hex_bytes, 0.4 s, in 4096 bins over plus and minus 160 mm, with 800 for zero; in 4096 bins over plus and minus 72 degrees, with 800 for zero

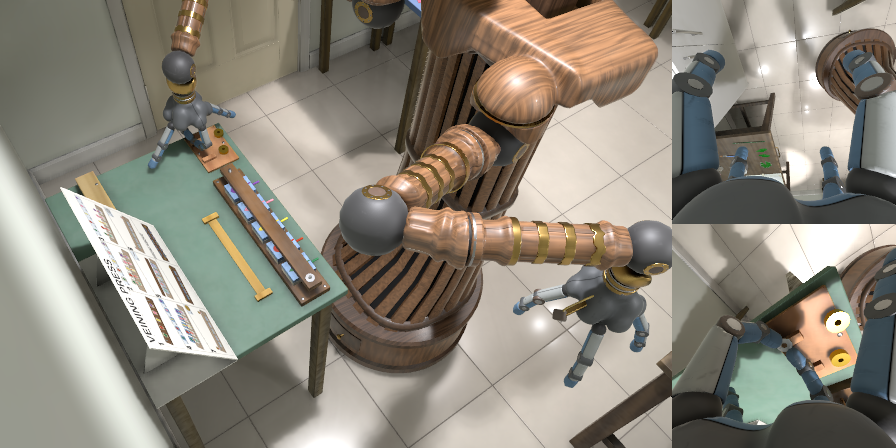R -338 1366 1194, 0 100 0, 71 0 -71, 15, tips 0 -17 163, 143 0 160, 0 18 164, -143 0 160. L 514 1038 484, 0 100 0, -95 0 32, 195, tips 0 110 179, 110 0 179, 0 -110 179, -110 0 179. Camera 1383, 5 83 56, 100 -6 0

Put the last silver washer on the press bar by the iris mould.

7FE7FC796800800800EFF8007E97F57CB80082C8008077E7835800826800800800800800800000800800800800800800800800800800800800
